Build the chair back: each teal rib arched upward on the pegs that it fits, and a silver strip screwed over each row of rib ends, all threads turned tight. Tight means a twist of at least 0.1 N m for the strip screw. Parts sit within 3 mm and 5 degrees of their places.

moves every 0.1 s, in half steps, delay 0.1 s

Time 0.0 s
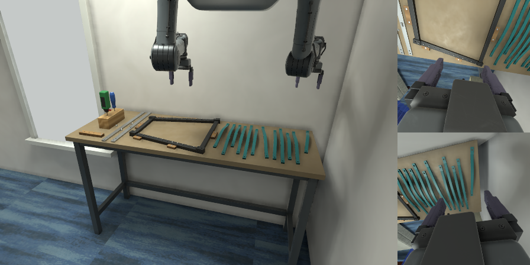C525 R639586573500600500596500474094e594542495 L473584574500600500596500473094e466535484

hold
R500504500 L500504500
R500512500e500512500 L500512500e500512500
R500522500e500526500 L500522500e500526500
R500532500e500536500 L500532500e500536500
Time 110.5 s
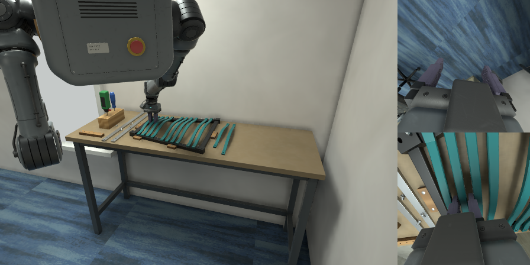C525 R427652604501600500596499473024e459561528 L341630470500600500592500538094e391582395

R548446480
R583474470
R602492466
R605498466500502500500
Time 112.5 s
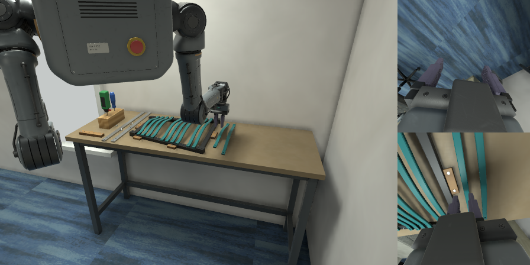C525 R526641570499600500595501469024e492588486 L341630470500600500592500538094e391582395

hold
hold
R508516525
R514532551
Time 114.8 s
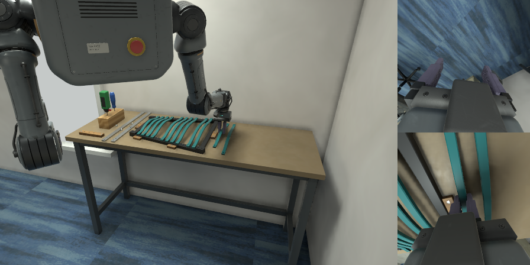C525 R530657582500600500595500469017e497583500 L341630470500600500592500538094e391582395

R473430501
R445444501
R419468501499498501500
R405490501
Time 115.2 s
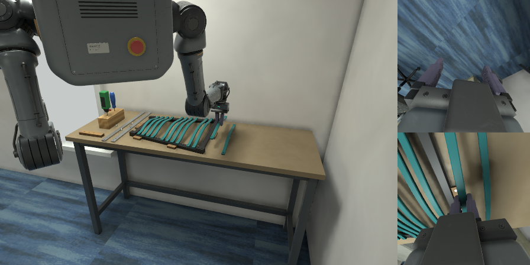C525 R524643583500600500595500469017e495585497 L341630470500600500592500538094e391582395

R401500500
R400500501501498501500
R401500503
R400500501500498500500
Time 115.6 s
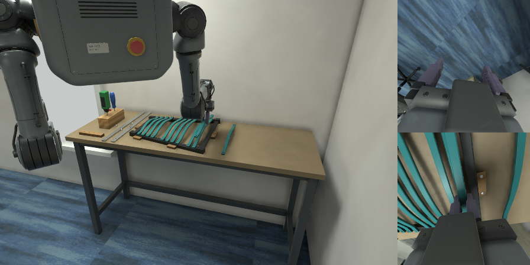C525 R503642583500600500595500470017e490586493 L341630470500600500592500538094e391582395

R400500501
R401500503499498501500
R401500503
R401498503501498501500
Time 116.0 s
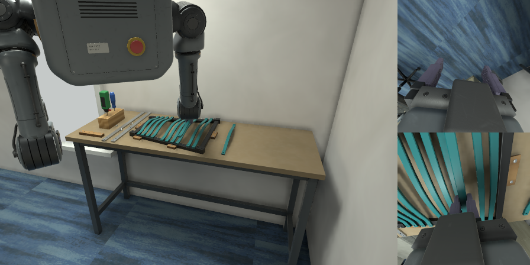C525 R480642583500600500596500471017e486586493 L341630470500600500592500538094e391582395

R400500501
R402500501500498500500
R408498501
R419498501
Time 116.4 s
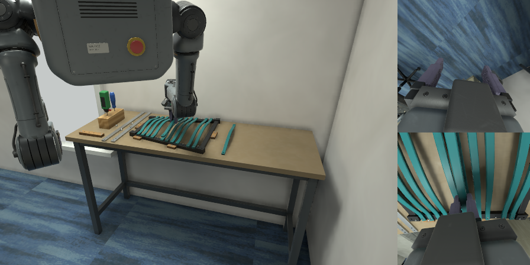C525 R458642584500600500596500473017e480585497 L341630470500600500592500538094e391582395

R449500500
R479500501
hold
R500498500
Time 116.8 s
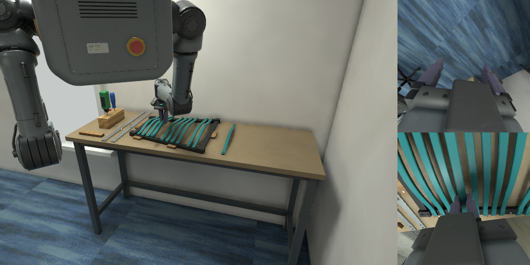C525 R446642584500600500596500473017e476584499 L341630470500600500592500538094e391582395

hold
hold
R507512524500498500500
R514524548
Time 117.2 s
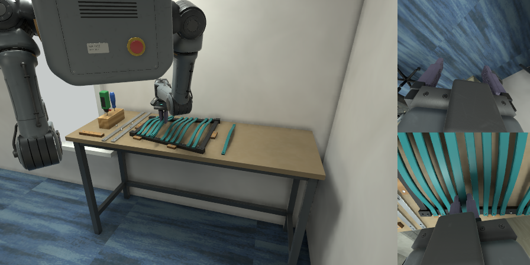C525 R446642584500600500596500473017e476584499 L341630470500600500592500538094e391582395

R514524557
R513524552
R510526533
R504526516
